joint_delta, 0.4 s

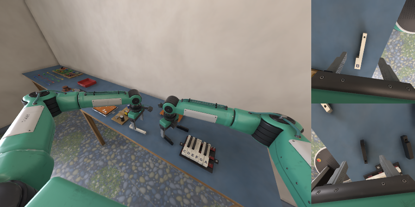R joints 84 10 -93 90 84 -86 22, 546 67 99, 0 0 -100, 85 -52 0, 80. L joints 86 53 -97 106 85 -81 -45, 560 273 94, -1 0 -100, -99 16 1, 80. Torso joints 599. Base. Camera 138 27 624, 76 22 -61, 28 -96 0

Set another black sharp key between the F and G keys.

R496500498499497503499460 L496499499497497503499500 B500500500
